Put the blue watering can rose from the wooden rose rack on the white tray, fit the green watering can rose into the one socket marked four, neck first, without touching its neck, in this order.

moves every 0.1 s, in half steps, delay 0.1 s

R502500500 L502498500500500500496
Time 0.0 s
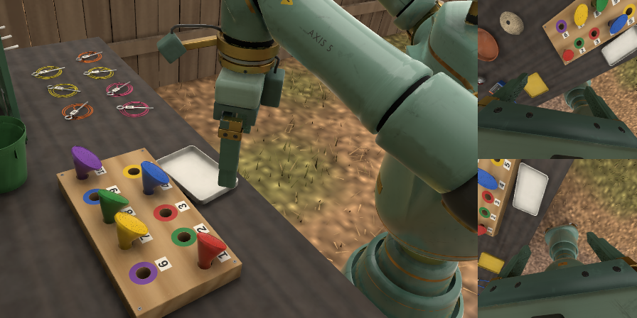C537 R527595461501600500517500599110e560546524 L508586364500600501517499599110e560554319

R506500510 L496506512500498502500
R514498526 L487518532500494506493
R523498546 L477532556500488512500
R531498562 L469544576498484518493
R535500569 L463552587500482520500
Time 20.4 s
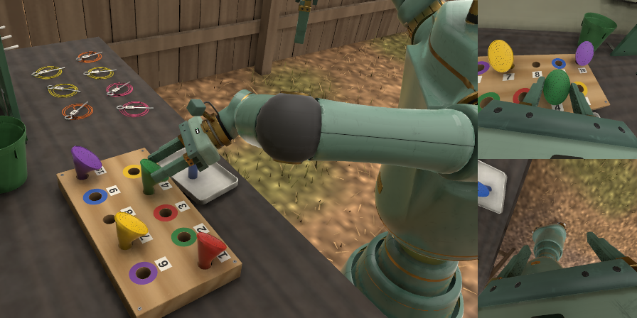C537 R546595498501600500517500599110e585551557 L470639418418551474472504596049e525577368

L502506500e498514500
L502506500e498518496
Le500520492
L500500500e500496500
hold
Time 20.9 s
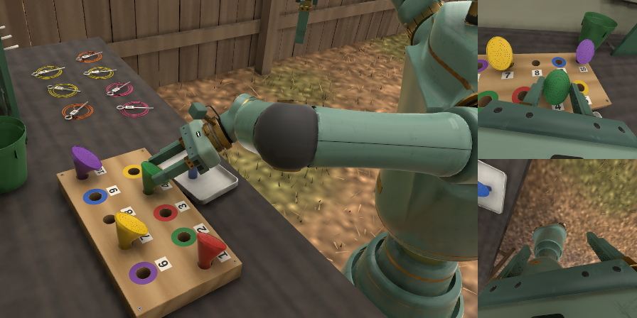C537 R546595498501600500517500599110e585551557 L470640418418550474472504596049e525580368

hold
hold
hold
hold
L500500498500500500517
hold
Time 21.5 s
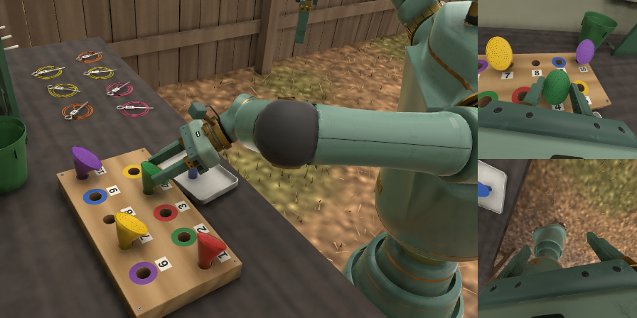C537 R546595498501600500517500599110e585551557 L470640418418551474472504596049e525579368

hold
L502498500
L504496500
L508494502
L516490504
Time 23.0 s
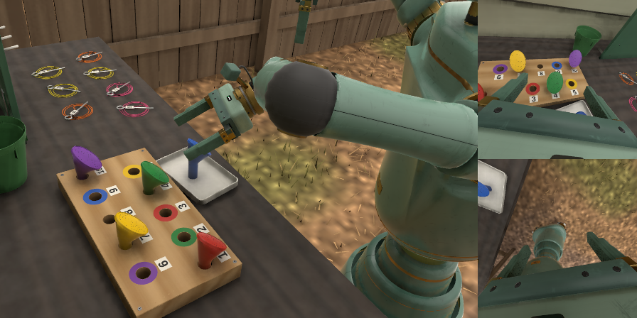C537 R546595498501600500517500599110e585551557 L484621422418551475473503596110e527566368

hold
hold
hold
hold
hold
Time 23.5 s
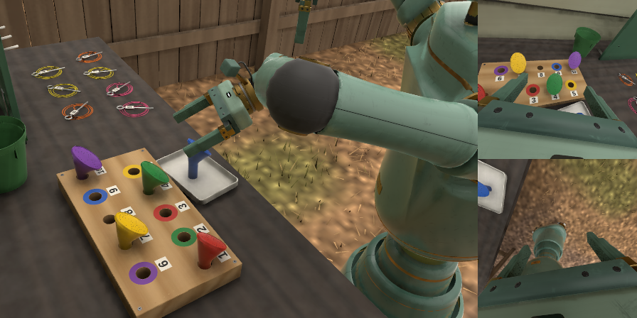C537 R546595498501600500517500599110e585551557 L483620422418551475473503596110e527565368

hold
hold
hold
hold
hold
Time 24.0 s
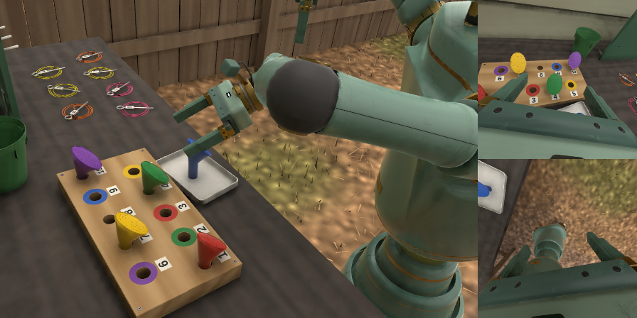C537 R546595498501600500517500599110e585551557 L483620422418551475473503596110e527565368

done
